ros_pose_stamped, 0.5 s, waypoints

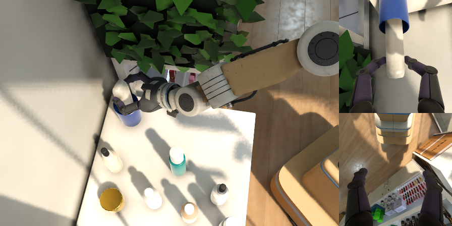R 283 24 246, 0 0 -100, 0 100 0, 126, tips 0 -74 146, 0 74 147. L 595 657 177, 73 45 -51, -53 85 0, 36, tips 0 26 145, 0 -27 146. Camera 174 746 962, 35 -18 -92, -57 -82 -6
right_pose: {position: {x: 0.2828, y: 0.0235, z: 0.2462}, orientation: {x: 0.000, y: -1.000, z: 0.001, w: 0.001}}
right_gripper: {position: 0.1261}
right_thumb: {thumb_x: 0.0000, thumb_y: -0.0744, thumb_z: 0.1461}
right_index: {index_x: 0.0000, index_y: 0.0736, index_z: 0.1467}
left_pose: {position: {x: 0.5954, y: 0.6574, z: 0.1773}, orientation: {x: -0.238, y: 0.835, z: 0.136, w: 0.477}}
left_gripper: {position: 0.0356}
left_thumb: {thumb_x: 0.0000, thumb_y: 0.0257, thumb_z: 0.1454}
left_index: {index_x: 0.0000, index_y: -0.0266, index_z: 0.1461}

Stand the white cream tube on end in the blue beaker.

right_pose: {position: {x: 0.2832, y: 0.0235, z: 0.2465}, orientation: {x: -0.001, y: -1.000, z: 0.001, w: 0.002}}
left_pose: {position: {x: 0.5954, y: 0.6575, z: 0.1253}, orientation: {x: -0.238, y: 0.835, z: 0.136, w: 0.478}}
left_gripper: {position: 0.0210}
left_thumb: {thumb_x: 0.0000, thumb_y: 0.0110, thumb_z: 0.1407}
left_index: {index_x: 0.0000, index_y: -0.0041, index_z: 0.1383}
